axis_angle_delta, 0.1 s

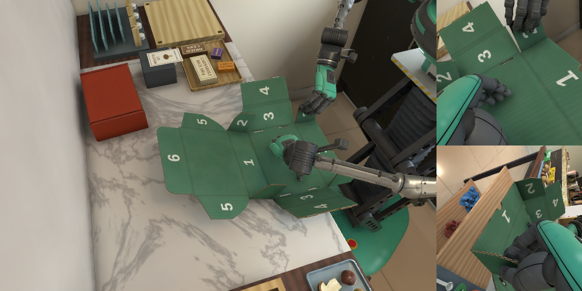R 315 -116 53, 49 -4 -87, 5 100 -1, 0, tips 15 40 124, 20 53 125, 4 53 124, -14 51 123, -28 51 110. L 433 26 17, -19 -3 -98, 7 100 -4, 91, tips 17 8 124, 21 -98 126, 5 -98 124, -12 -99 122, -28 -98 106. Base. Camera 795 482 779, -18 -59 -79, -96 29 0

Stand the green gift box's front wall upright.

right position: 0.1 0.1 -0.1; rotation: 0.13 0.97 -0.19 0.2; thumb: 0.4 3.2 -1.7; index: -0.1 -1.9 -0.9; middle: 0.0 -0.8 -0.4; ring: 0.2 -0.8 -0.3; little: 0.0 0.0 0.0
left position: -0.2 0.4 -1.4; rotation: -0.45 0.89 0.05 0.9; gripper: 7.6; thumb: -0.2 -0.5 0.1; index: 0.0 0.1 0.0; middle: -0.1 0.0 0.1; ring: 0.0 0.1 0.0; little: 0.0 -0.1 0.0
base: 0.0 0.0 0.0
